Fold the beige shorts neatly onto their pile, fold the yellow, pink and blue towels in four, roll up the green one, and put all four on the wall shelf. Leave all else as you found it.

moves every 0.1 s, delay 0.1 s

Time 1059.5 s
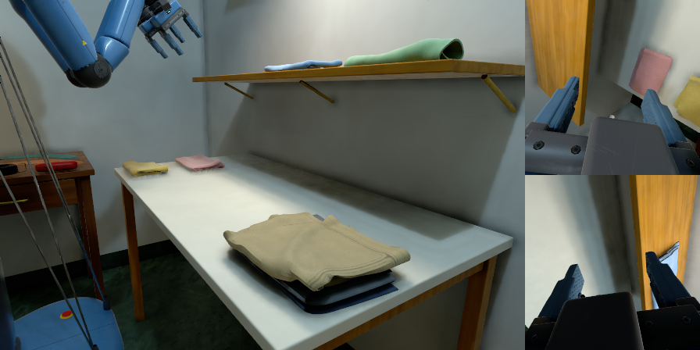C514 R441465555556575535564434540080e380488500 L419465589555576535436565460080e341487563

B482529500
B485525500
B487521500
B490517500
B492513500
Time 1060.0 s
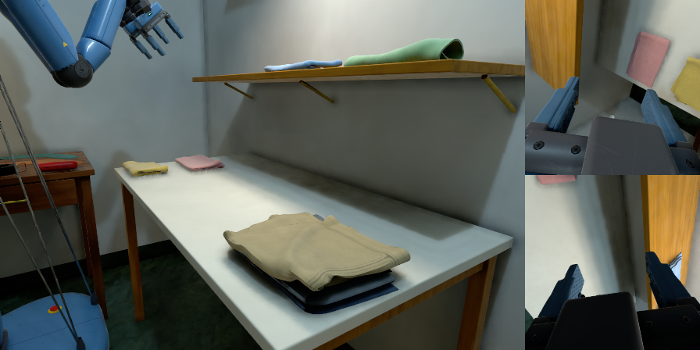C514 R422465564556575535564434540080e365488507 L401465598555576535436565460080e325487570

B496508500
B498503500
hold
hold
hold
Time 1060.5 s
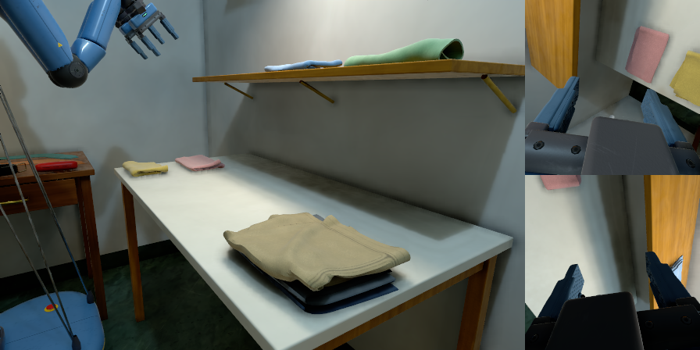C514 R419465566556575535564434540080e360488509 L397465600555576535436565460080e321487572

hold
hold
R493511504499500502500 L494511503499500502500
R488524507498500503503 L490524505498500503503
R485531508497500504500 L487531506497500504500
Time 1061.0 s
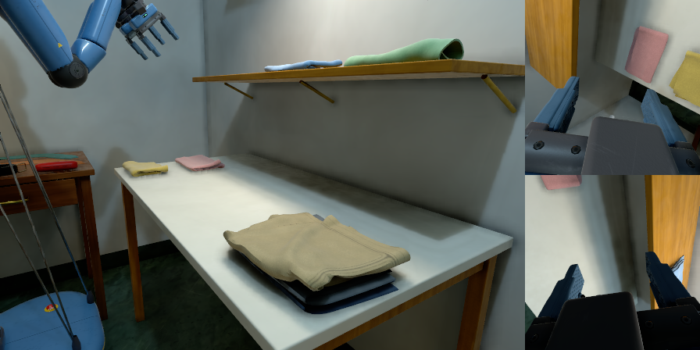C514 R418467566555576534565435540080e360488509 L396467600554577535435564460080e320488572

R484533509497500505504 L485533506497500505500
R482536509497500506500 L484536506496500505500
R480539510496499506506 L483539507496500505500
R479541511496499506500 L481541508496500506500
R479542511496500507500 L480543508496500507504
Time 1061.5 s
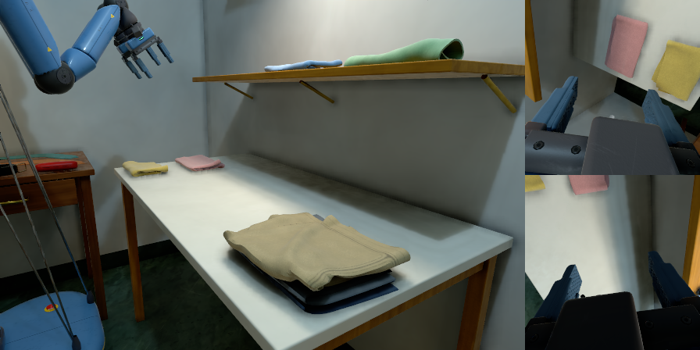C514 R409486571547583529570444544086e352492503 L388486604547583529429556456083e306494573

R478543510496500507500 L480544507496499507500
R478544510496500507504 L480544507495499507500
R477544510495500508500 L479544507495500507500
R477543510495499508500 L478544507495500507503
R477542509496499507500 L479542507496500507500
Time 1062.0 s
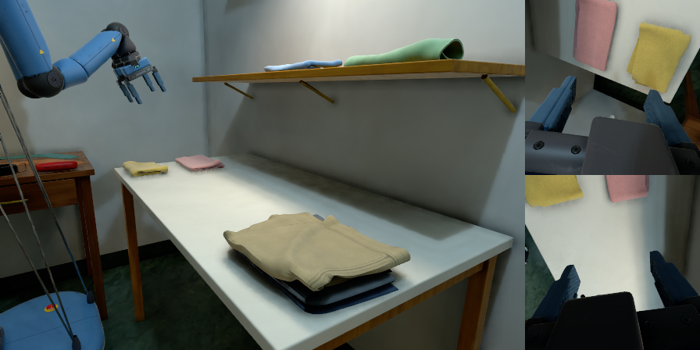C514 R397511577535591522577458548090e347494500 L377510608535591522423542451087e292497571

R477542509496500506500 L479541507496500507500
R478540508497500506500 L479540506496500506500
R479538508497500506500 L479539506497500505500
R480537507497500506500 L481537506497500505500
R480536506497500505500 L481536505497500506500
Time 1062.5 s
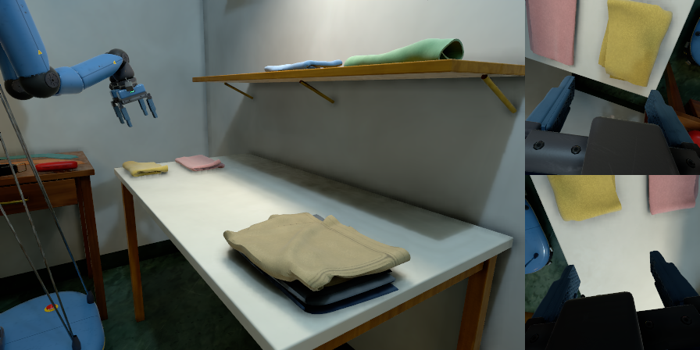C514 R385533582524596515581472551090e344494500 L366533612524596515419529449090e283498568

R481533506497500505500 L482533505497500505500
R482530506497500505503 L482531504497500505503
R483528505497500505500 L483529504497500505500
R484526504498499505500 L485526503497500504500
R486523503498499504500 L487523503498500504500
